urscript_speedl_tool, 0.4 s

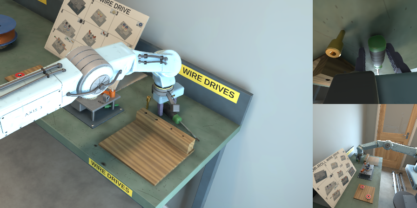R 118 698 923, 9 99 4, 80 -10 59, 44. Base. Camera 707, 8 59 81, 99 -14 0

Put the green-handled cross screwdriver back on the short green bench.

speedl(in_tool([-0.001, 0.009, -0.016, 0.00, 0.00, 0.00]), a=5)
rq_move(100)
set_base([0.000, 0.000, 0.000])
